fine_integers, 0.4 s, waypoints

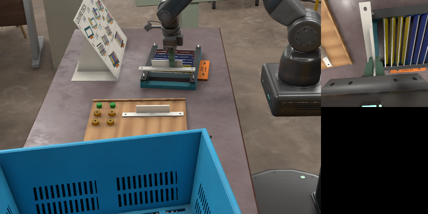R 511 -153 111, -3 0 -100, -13 -99 0, 5. Base. Camera 516 1531 951, 2 -85 -53, -100 -1 -2
51053,-15276,11142,31338,-2023,-419,515,0,0,0

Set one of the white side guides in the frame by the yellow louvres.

50672,-16880,9342,31354,-1943,-421,30,9,17,2
